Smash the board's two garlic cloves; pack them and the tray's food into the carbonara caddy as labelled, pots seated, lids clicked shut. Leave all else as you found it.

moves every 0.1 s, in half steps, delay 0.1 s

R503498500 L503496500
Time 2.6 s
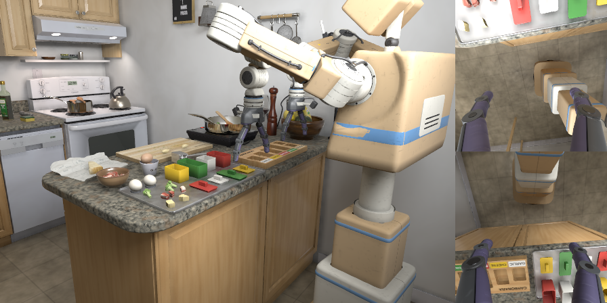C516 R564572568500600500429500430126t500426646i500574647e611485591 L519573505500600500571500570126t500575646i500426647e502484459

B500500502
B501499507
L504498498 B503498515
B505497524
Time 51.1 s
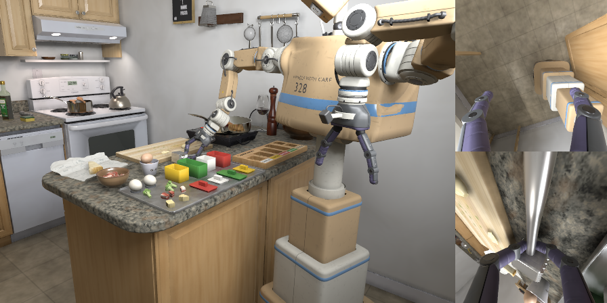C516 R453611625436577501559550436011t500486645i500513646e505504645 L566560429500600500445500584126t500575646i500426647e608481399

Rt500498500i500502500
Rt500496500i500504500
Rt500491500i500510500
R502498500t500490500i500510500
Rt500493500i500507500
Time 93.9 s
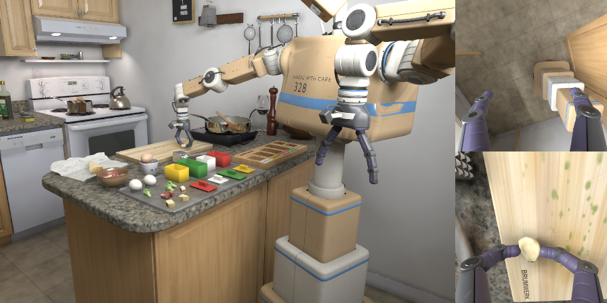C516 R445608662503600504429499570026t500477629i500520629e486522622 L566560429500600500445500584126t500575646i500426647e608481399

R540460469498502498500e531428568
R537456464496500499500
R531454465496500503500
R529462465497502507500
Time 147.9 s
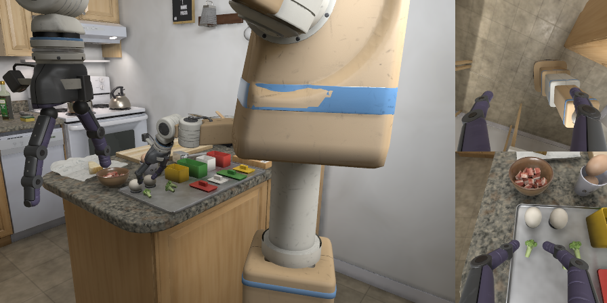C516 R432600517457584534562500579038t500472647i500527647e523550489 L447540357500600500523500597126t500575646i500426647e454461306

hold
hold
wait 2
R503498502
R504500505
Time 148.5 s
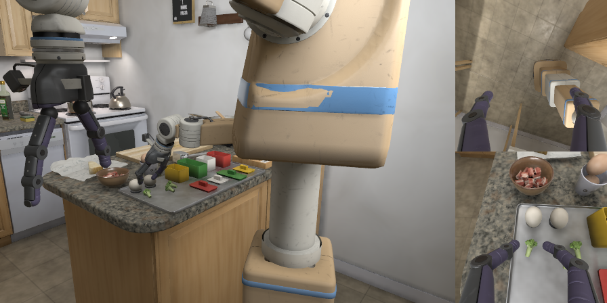C516 R432600517457584534561500579038t500472647i500527647e523550489 L447540357500600500523500597126t500575646i500426647e454461306

hold
hold
hold
R501522498500510500500t500506500i500495500
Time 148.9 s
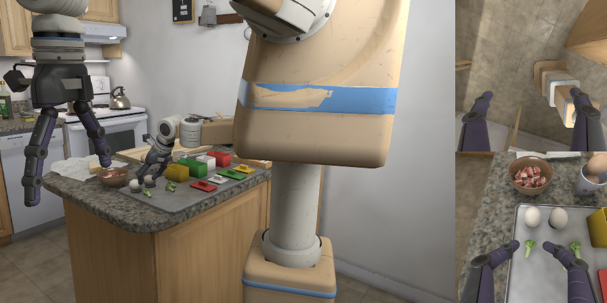C516 R432601517457584534561500579038t500472647i500527647e523550489 L447540357500600500523500597126t500575646i500426647e454461306

R501546498500518500500
R502558497500514500500t500506500i500495500
R502552497500506500500t500506500i500495500
R503532499t500506500i500495500
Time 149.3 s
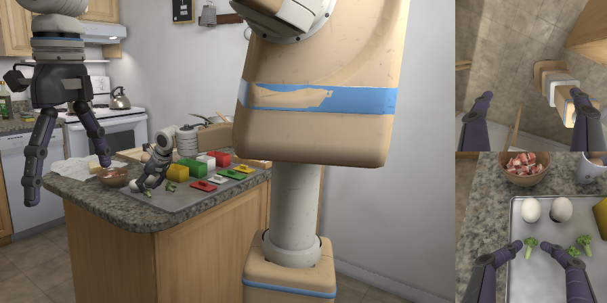C516 R432611517460584537568500573026t500479647i500522647e520549485 L447540357500600500523500597126t500575646i500426647e454461306

R503510499t500506500i500495500
Ri500498500
Rt500504498i500495498
R503500502t500507497i500490496
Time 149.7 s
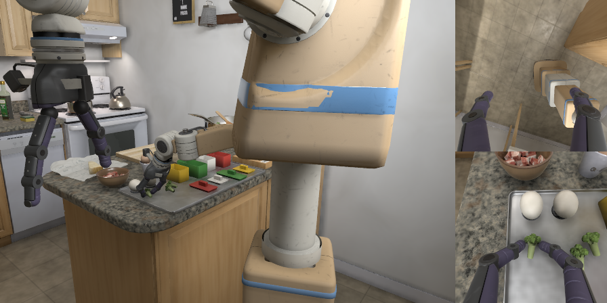C516 R432613517460584537568500573021t500483647i500520647e520549485 L447540357500600500523500597126t500575646i500426647e454461306

Rt500509496i500486495
Rt500508497i500488496
R503496502t500508497i500488496
R503482502i500489496
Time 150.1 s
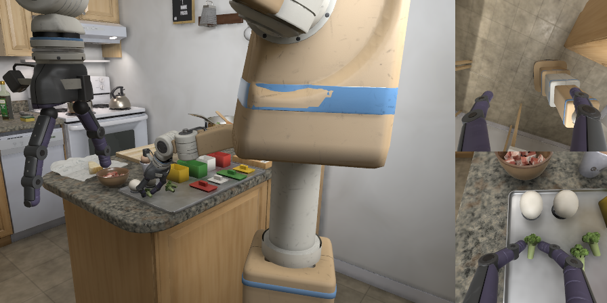C516 R432613517460584537568500573019t500484646i500519646e520549485 L447540357500600500523500597126t500575646i500426647e454461306

R503464502t500506498i500491497
R504442505t500504499i500495499
R506428512t500503499e505498528
R515426535t500504498i500494498
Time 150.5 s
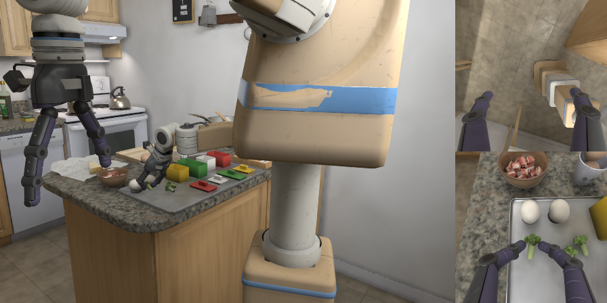C516 R432605518460584537568500573019t500483646i500519646e521549486 L447540357500600500523500597126t500575646i500426647e454461306

R526436561t500505498i500492497
R534462584t500506498i500491497
R539486595t500505499i500493498
R542498602t500504499i500495499
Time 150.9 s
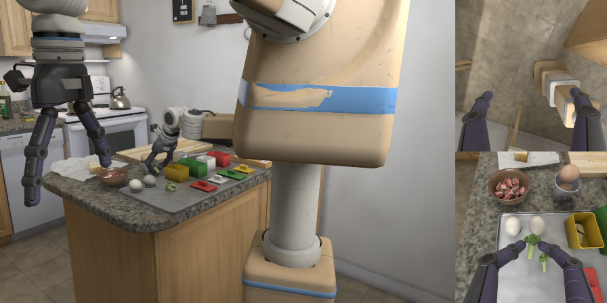C516 R438594534460584537568500573019t500483646i500519646e525550493 L447540357500600500523500597126t500575646i500426647e454461306

R542498604
R543500603
R542500604e494494520
R543500603e490490529
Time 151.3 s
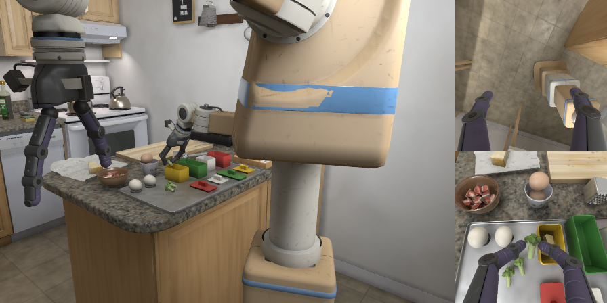C516 R447595555460584537568500573020t500483646i500520647e526550494 L447540357500600500523500597126t500575646i500426647e454461306

R544498606e484486537
R542500602e482480544
R541502596
R533510579i500494498
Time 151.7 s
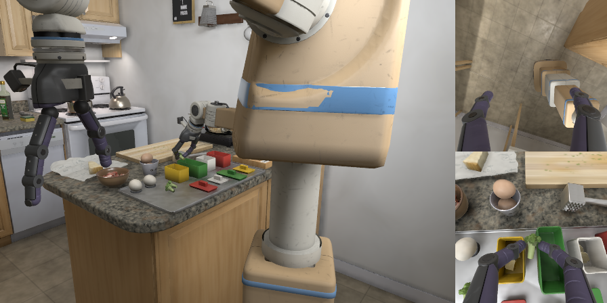C516 R455596576460584537568500573020t500483646i500520647e522546503 L447540357500600500523500597126t500575646i500426647e454461306

R526518557t500505498i500492497
R516512530t500506498i500491497
Rt500505498i500492497
Rt500503499i500495499
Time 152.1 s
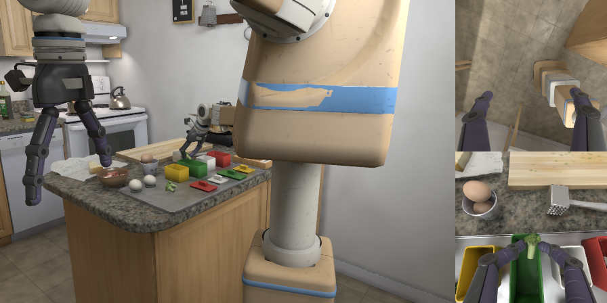C516 R458599584460584537568500573019t500483646i500519646e522544508 L447540357500600500523500597126t500575646i500426647e454461306

hold
hold
Ri500494498
hold
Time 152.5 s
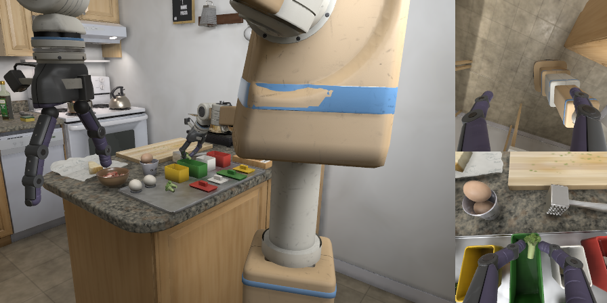C516 R458599584460584537568500573020t500483646i500520647e522544508 L447540357500600500523500597126t500575646i500426647e454461306

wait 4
R502496497
hold
hold
hold
R501494498t500502499i500497499
Rt500499500i500499500
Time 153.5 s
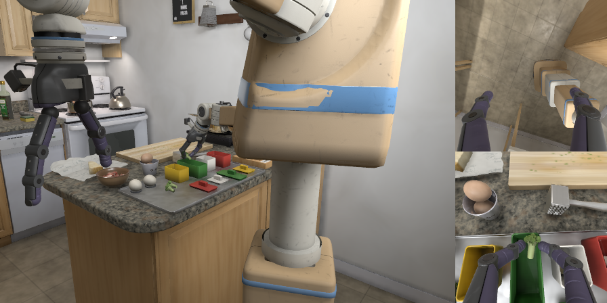C516 R458599584460584537568500573020t500483646i500519646e522544507 L447540357500600500523500597126t500575646i500426647e454461306

R501492498t500498500i500502500
R501492496t500496500i500504500
R498484474500504500500t500490500i500509500
R495480448500506500500t500491500i500507500
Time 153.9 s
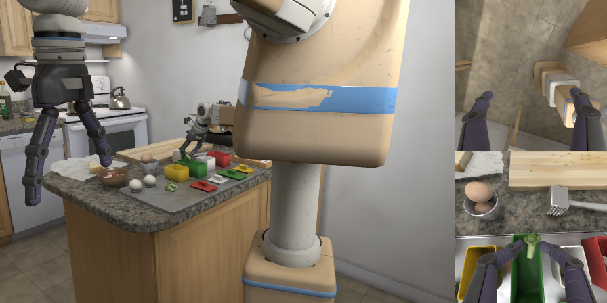C516 R458598583460584537568500573025t500480646i500522647e522545506 L447540357500600500523500597126t500575646i500426647e454461306

R488482419500508500500t500494500i500504500
R484488399500508500500t500499500
R483494391500510500500
R482496388500510500500e538516477
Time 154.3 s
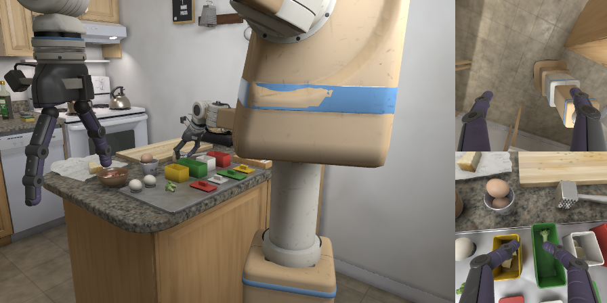C516 R455595566462584540572500569038t500472646i500527647e527550495 L447540357500600500523500597126t500575646i500426647e454461306

R481498387500510500500e535510495
R481500390500508500500e523504509
R482506395500508500500e507498515
R486514405500508500500e492494512
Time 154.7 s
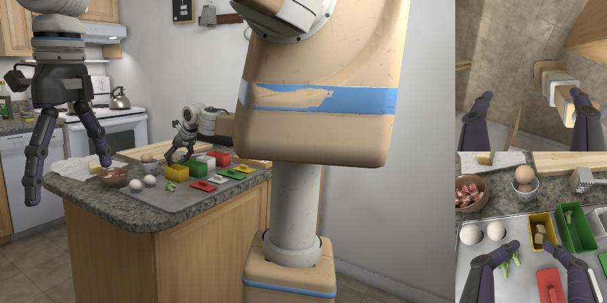C516 R451595543465584542577500564038t500473646i500527647e533551496 L447540357500600500523500597126t500575646i500426647e454461306

R489524422498508499500e483496500
R490526440498506499500
R497518466
hold
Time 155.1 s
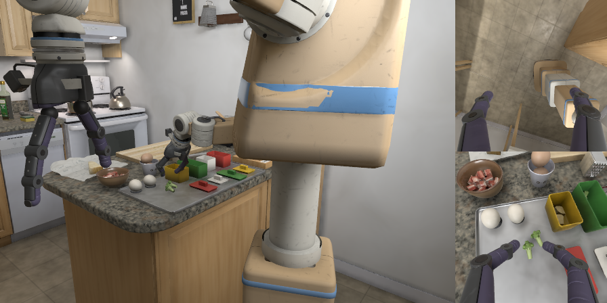C516 R448600528468584544580500560038t500473646i500527647e531551496 L447540357500600500523500597126t500575646i500426647e454461306

hold
R502496501
hold
hold
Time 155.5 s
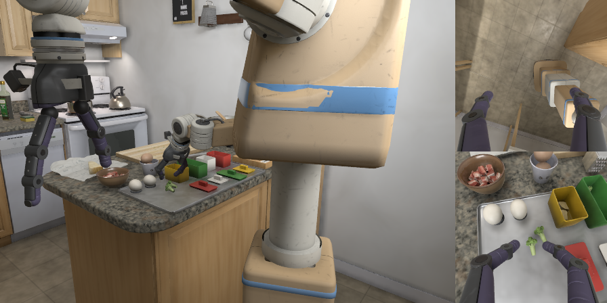C516 R448600528468584544580500560038t500473646i500527647e531551495 L447540357500600500523500597126t500575646i500426647e454461306

hold
hold
R502498501
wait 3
R504522501t500506500i500495500
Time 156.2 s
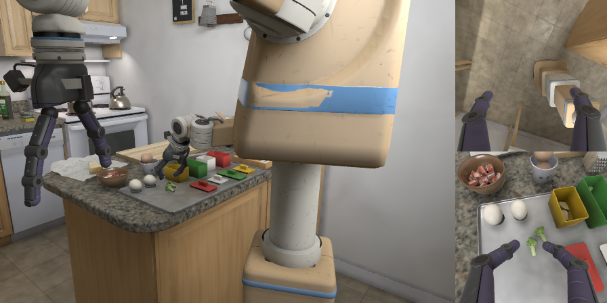C516 R448601528468584544580500560038t500473646i500527647e531551495 L447540357500600500523500597126t500575646i500426647e454461306

R504548501501500503500
R506560499t500506500i500495500
R506552499t500506500i500495500
R503530499t500506500i500495500
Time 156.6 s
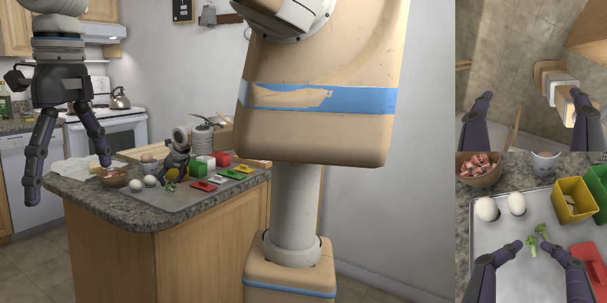C516 R448610528467584544580500560027t500479646i500522647e531552489 L447540357500600500523500597126t500575646i500426647e454461306

R503512499t500506500i500495500
Rt500506500i500495500
Rt500503499i500496499
Rt500506497i500491497
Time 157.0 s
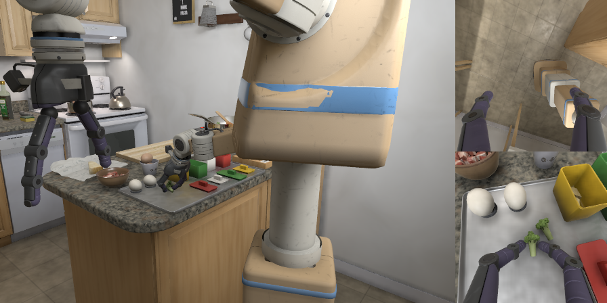C516 R448613528467583544580501560019t500484647i500519647e531552488 L447540357500600500523500597126t500575646i500426647e454461306

Rt500509495i500486494
Ri500487495
R503496499t500509497i500486495
R503482499t500506498i500491497
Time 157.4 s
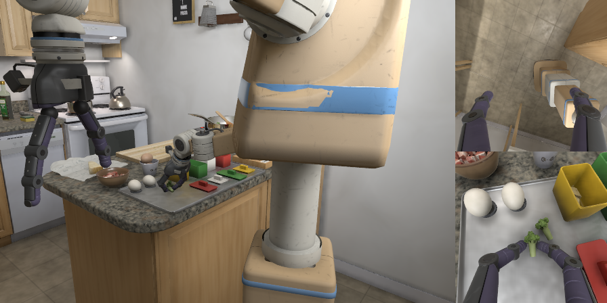C516 R448613528467583544580501560017t500485646i500518646e531552488 L447540357500600500523500597126t500575646i500426647e454461306

R503464502t500504499i500494498
R504442508e501496530
R507428515
R512428535
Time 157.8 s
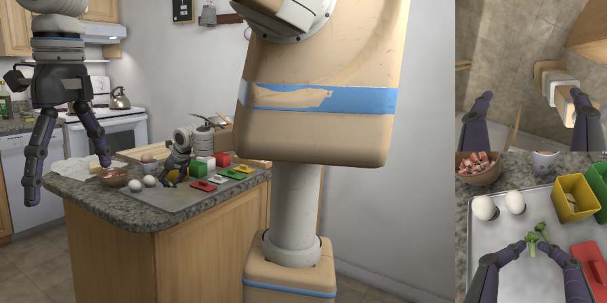C516 R449605529467583544580501560018t500484646i500518646e533552494 L447540357500600500523500597126t500575646i500426647e454461306

R520436560t500506498i500492498
R527460584t500507498i500491497
R531484599t500505499i500494499
R537500605i500494498
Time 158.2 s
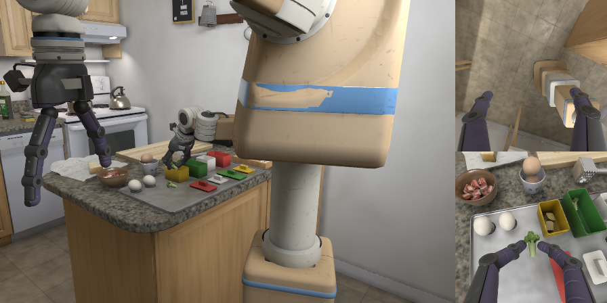C516 R453594542467584544580501560017t500484646i500518646e534552496 L447540357500600500523500597126t500575646i500426647e454461306

R535500604i500493498
R535502604t500505498i500491497
R534506599500500500500t500506497i500490496
R528514580t500507497i500488496e480488525
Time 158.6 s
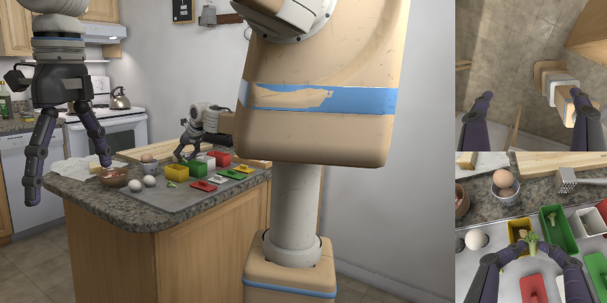C516 R459595564467584543580501560017t500484646i500519647e530551495 L447540357500600500523500597126t500575646i500426647e454461306

R521518558t500508497i500487496
R513512531t500509497i500487496
R506502512t500508497i500489496
Rt500505498i500493498
